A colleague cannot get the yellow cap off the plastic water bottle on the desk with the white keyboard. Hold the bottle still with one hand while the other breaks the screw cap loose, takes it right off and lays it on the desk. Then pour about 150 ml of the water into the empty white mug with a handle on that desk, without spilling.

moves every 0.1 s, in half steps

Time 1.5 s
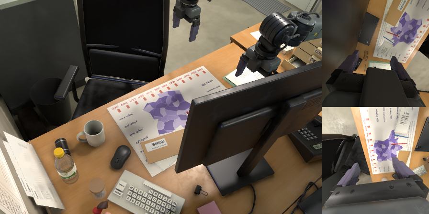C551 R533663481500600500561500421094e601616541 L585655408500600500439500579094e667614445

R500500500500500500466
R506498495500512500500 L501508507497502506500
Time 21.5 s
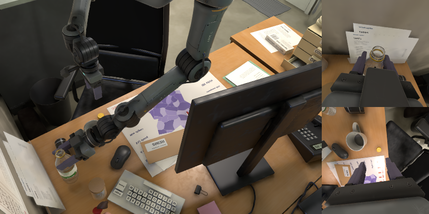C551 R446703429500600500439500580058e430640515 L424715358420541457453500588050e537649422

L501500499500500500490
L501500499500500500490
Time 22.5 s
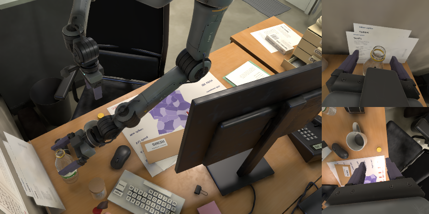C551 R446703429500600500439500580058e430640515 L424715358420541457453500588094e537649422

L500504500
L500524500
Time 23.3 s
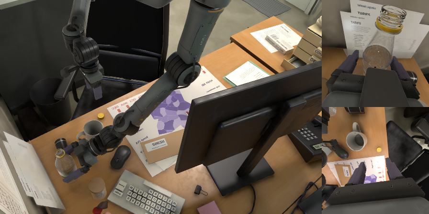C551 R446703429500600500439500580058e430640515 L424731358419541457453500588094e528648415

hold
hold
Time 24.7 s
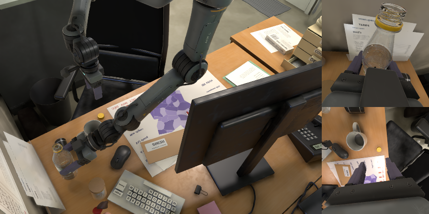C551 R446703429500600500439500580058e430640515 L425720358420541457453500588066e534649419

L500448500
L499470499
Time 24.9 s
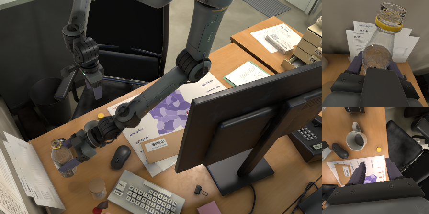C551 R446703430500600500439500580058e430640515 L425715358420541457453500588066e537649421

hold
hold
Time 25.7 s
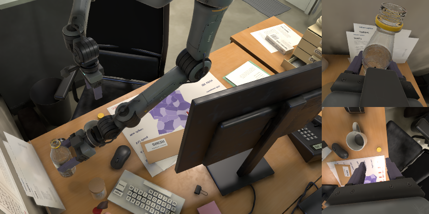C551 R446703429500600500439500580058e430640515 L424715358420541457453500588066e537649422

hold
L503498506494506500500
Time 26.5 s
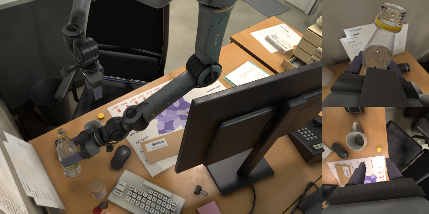C551 R446703429500600500439500580058e430640515 L428716364413538468476525594066e545648416

L512502519475524493500
L511502517476524492500
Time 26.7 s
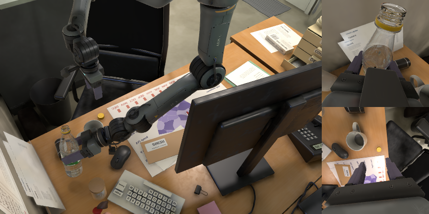C551 R446703430500600500439500580058e430640515 L429716367412537472486535593066e548648413

L511502517476524492500
L511504517475524493500
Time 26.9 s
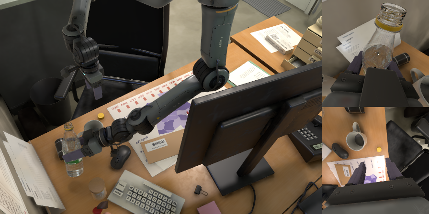C551 R446703429500600500439500580058e430640515 L431716369410538477495544590066e550648410

L511504515475524493500
L509506513476524492500
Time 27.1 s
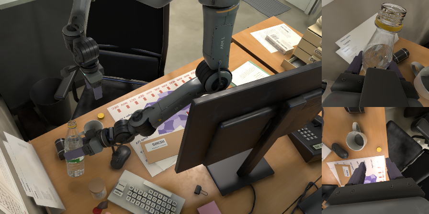C551 R446703430500600500439500580058e430640515 L432717370409538482505552585066e552647407

L507506513476524492500
L507506510475524493500
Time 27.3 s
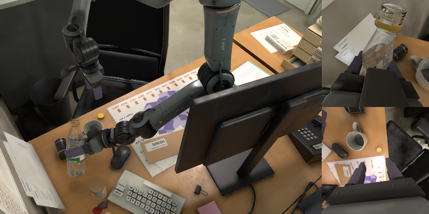C551 R446703429500600500439500580058e430640515 L432718372409539486514560579066e554646404

L507508510475524493500
L508512509472520493500
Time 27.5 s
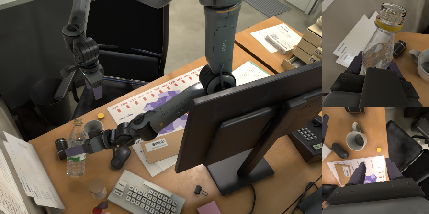C551 R446703429500600500439500580058e430640515 L433719373409540491522567571066e554646401

L508518512469516496500
L507522510469514496500
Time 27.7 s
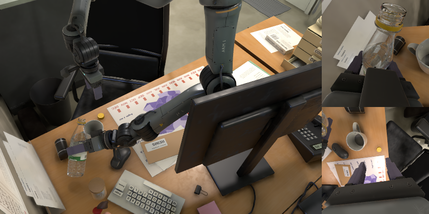C551 R446703430500600500439500580058e430640515 L434722374409541491527575561066e554645399

L504522504469514496500
L501522499468514497500
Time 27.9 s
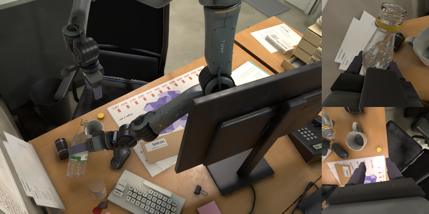C551 R446703429500600500439500580058e430641515 L435724374409541491532581550066e553645398

L501522499470514497500
L499520499476510498500
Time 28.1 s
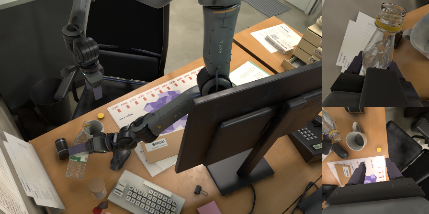C551 R446703429500600500439500580058e430641515 L435727374409541491534585539066e551645397

L499514499482508498500
L499506499489504500500
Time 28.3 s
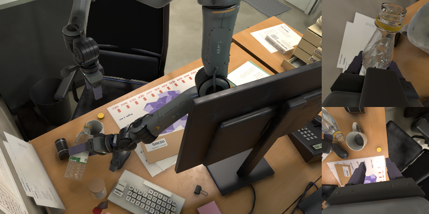C551 R446703430500600500439500580058e430641515 L434728374409541491536587533066e550645396

hold
hold
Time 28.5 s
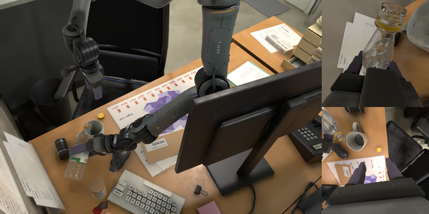C551 R446703429500600500439500580058e430641515 L434729374409541491536588532066e549645396

hold
hold
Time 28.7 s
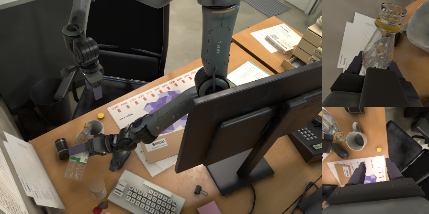C551 R446703429500600500439500580058e430641515 L434729374409541491536588533066e549645396

L497502497493504498500
L494504497485506498500
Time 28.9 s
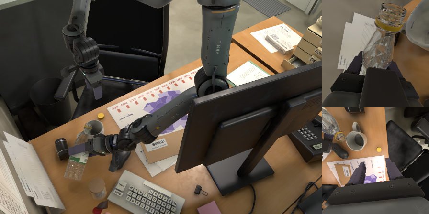C551 R446703430500600500439500580058e430640515 L434729374409541491537588529066e549645396

L490502495477508499500
L489500497473512497500
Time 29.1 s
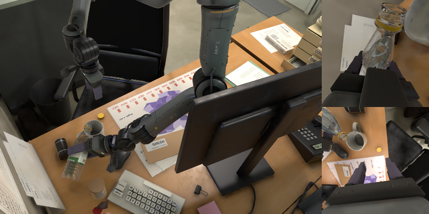C551 R446703430500600500439500580058e430641515 L433729374409540491538590519066e548645395

L487494498472514496500
L489488497472512496500
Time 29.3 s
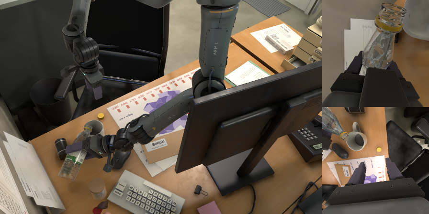C551 R446703429500600500439500580058e430640515 L431729374409541491541591507066e546645393

L492488500479508498500
L496492501486506499500
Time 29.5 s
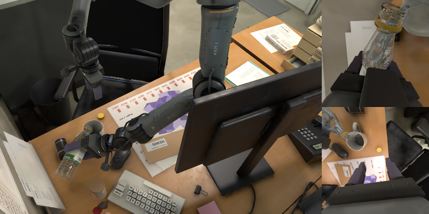C551 R446703429500600500439500580058e430640515 L431728374409541491541591500066e547645392

L499496501
L499496499497502500500
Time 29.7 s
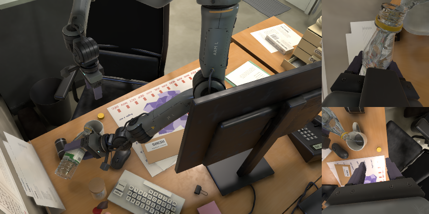C551 R446703429500600500439500580058e430641515 L431728374409541491541591498066e547645392

L499496501497502500500
hold
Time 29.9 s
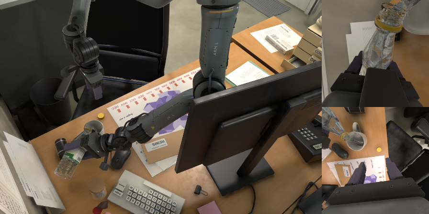C551 R446703429500600500439500580058e430640515 L430727374409541491542591496066e547644392

L500496500499500501500
L499496499497500500500
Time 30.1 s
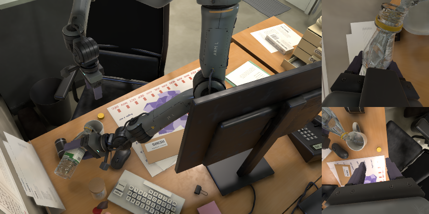C551 R446703430500600500439500580058e430640515 L430727374409541491541591496066e547644392

hold
L497498500497502500500
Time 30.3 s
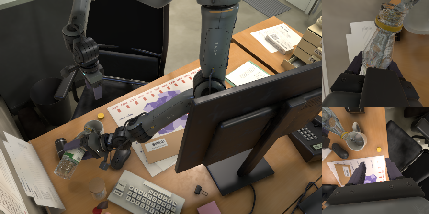C551 R446703429500600500439500580058e430640515 L430727374409541491542591495066e547644392

L499496501
L500496500499500501500
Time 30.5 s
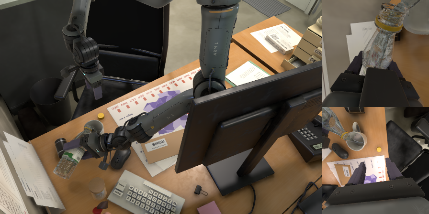C551 R446703429500600500439500580058e430641515 L430727374409541491542591494066e547644392

L500498500497500500500
hold
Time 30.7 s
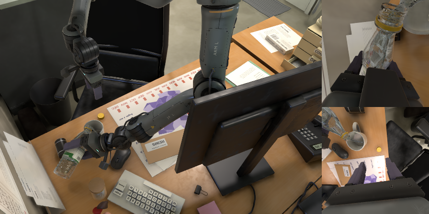C551 R446703430500600500439500580058e430641515 L430727374409541491542591493066e547644392

L499496499497502500500
L499496499
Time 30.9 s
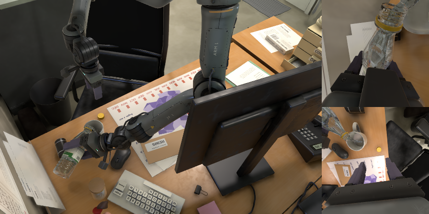C551 R446703429500600500439500580058e430640515 L430726374409541491542590492066e547644391

L499498499499500501500
L500498500499500501500
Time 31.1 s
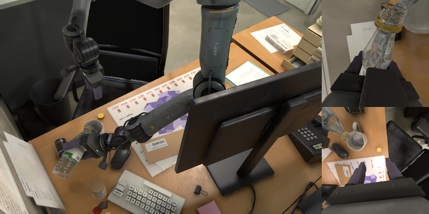C551 R446703429500600500439500580058e430640515 L430727374409541491542591492066e547644391

L500496500497500500500
L500496500
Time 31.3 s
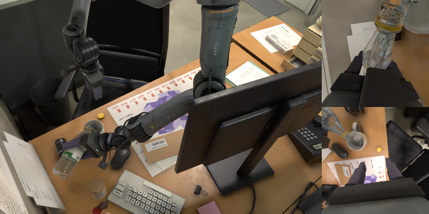C551 R446703429500600500439500580058e430640515 L430726374409541491542590491066e547644391

L500498500497502500500
L500498500
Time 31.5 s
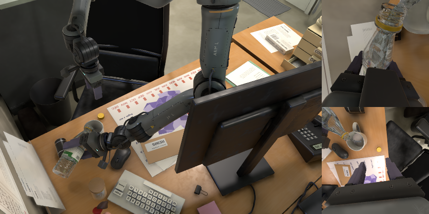C551 R446703430500600500439500580058e430640515 L430726374409541491542590490066e547644391

L499498499497500500500
L499498499497500500500
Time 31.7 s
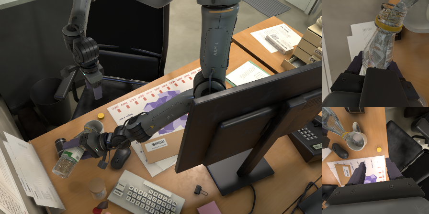C551 R446703429500600500439500580058e430640515 L430726374409541491542590489066e547644391

L499498501
L500496500499502501500
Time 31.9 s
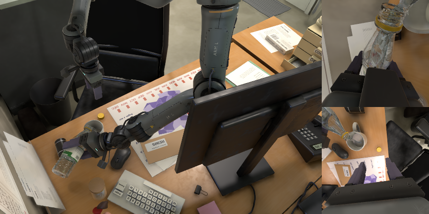C551 R446703429500600500439500580058e430640515 L429726374409541491542590489066e547644391

L500496500497502500500
L499498499497500500500
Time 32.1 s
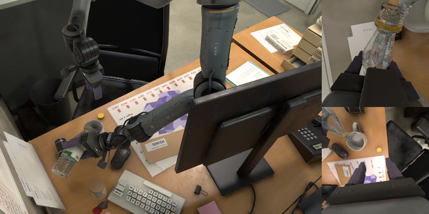C551 R446703429500600500439500580058e430640515 L429726374409541491542590488066e547644391

hold
L499498501499500501500
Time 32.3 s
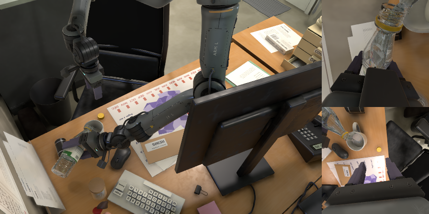C551 R446703430500600500439500580058e430641515 L429726374409541491542590488066e547644391

hold
hold
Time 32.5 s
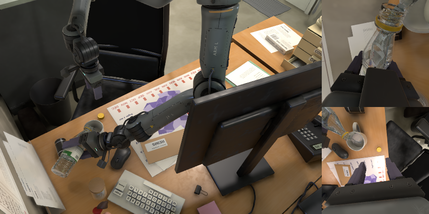C551 R446703429500600500439500580058e430640515 L429726374409541491542590487066e547644391

hold
hold
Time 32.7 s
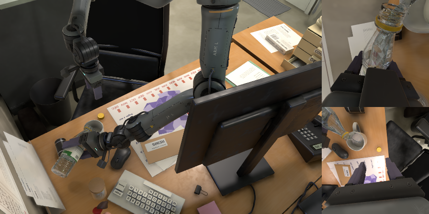C551 R446703429500600500439500580058e430640515 L429726374409541491542590487066e547644391

hold
hold
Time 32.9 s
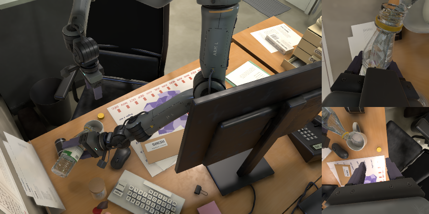C551 R446703429500600500439500580058e430640515 L429726374409541491542590487066e547644391

hold
hold
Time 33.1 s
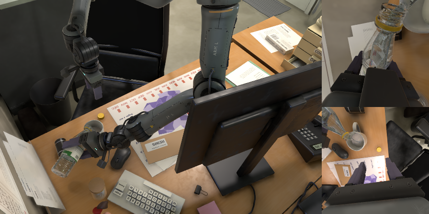C551 R446703429500600500439500580058e430640515 L429726374409541491542590487066e547644391

L504502499506498500500
L509508498514494501500
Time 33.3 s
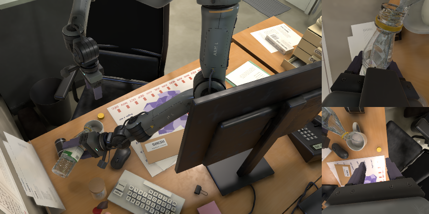C551 R446703429500600500439500580058e430640515 L430726374409541491542590491066e547644391

L511512498522490504500
L511510498529486505500
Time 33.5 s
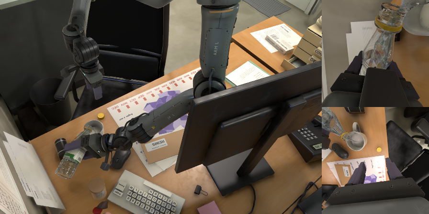C551 R446703429500600500439500580058e430641515 L431728374409541491541591502066e547644392

L513506499532486503500
L514502501532486503500
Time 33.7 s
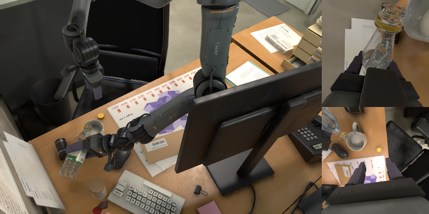C551 R446703430500600500439500580058e430641515 L433728374409541491540590516066e548645394

L513498502531484504500
L512494508531484504500
